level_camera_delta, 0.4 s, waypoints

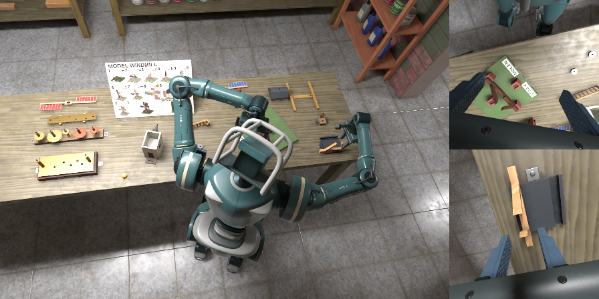R 715 1368 787, 0 100 0, -16 0 99, 40. L 194 1144 676, 0 100 0, -96 0 28, 110. Base. Camera 1472, 6 88 46, 100 -7 0

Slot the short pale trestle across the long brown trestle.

R500571500500501501500 L500500500 B500500500
